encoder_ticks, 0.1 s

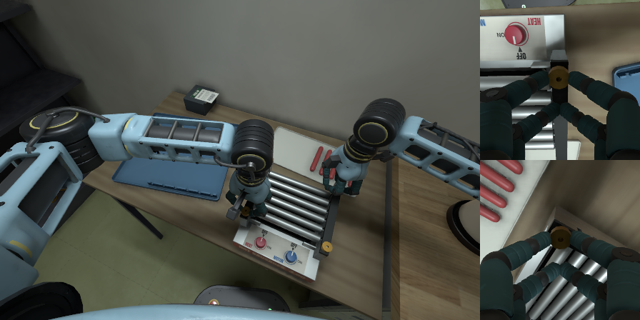R joints 61 58 -69 117 75 -94 -135, 417 -219 862, 0 0 -100, -98 -19 0, 15, tips 18 -15 130, 19 16 131, -19 6 127, -19 -6 127. L joints 77 21 -89 114 -103 91 161, 345 2 862, 0 0 -100, 37 93 0, 15, tips 19 14 130, 19 -17 130, -19 -6 127, -19 6 127. Torso joints 656. Base. Camera 126 5 1347, 58 5 -81, 8 -100 0
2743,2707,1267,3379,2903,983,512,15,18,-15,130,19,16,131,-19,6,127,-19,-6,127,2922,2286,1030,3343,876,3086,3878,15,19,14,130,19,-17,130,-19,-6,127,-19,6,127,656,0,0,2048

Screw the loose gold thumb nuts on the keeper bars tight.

2733,2689,1287,3354,2895,971,809,1,18,-6,127,19,1,124,-19,0,124,-19,0,124,2939,2270,1013,3341,886,3071,3582,0,19,6,127,19,-1,124,-19,-1,124,-19,1,124,656,0,0,2048
